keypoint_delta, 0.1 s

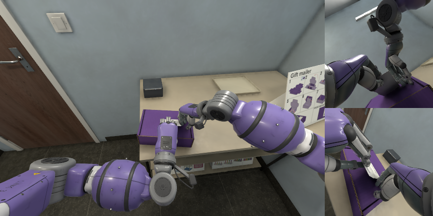R 100 450 337, 0 100 0, -56 0 83, 14, tips 14 32 124, 21 61 125, 4 61 125, -12 61 122. L 32 401 297, 6 56 83, -3 83 -56, 0, tips 16 -40 123, 21 -51 125, 5 -50 124, -12 -47 120. Base. Camera 1358, 0 72 70, 100 0 0

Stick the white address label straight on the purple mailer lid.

R499483502504501494499501501t500500500i500502501 L498505502506482511506481508t502485494i499509496m500506497r500499500 B500500500
